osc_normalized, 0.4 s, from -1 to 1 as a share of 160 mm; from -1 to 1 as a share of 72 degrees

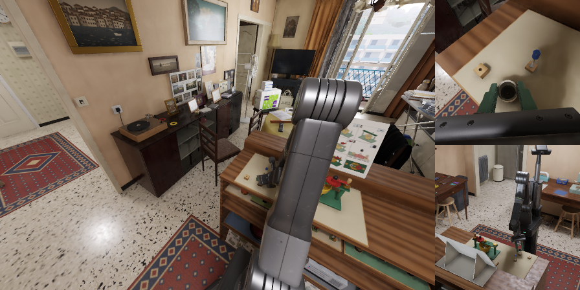R 516 174 61, 48 48 -74, 71 -71 0, 34. Base. Camera -96 51 687, 68 47 -57, 57 -82 0

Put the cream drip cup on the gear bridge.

[0.014, -0.032, 0.169, 0.000, 0.001, -0.010, 0.42, 0.000, 0.000, 0.000]
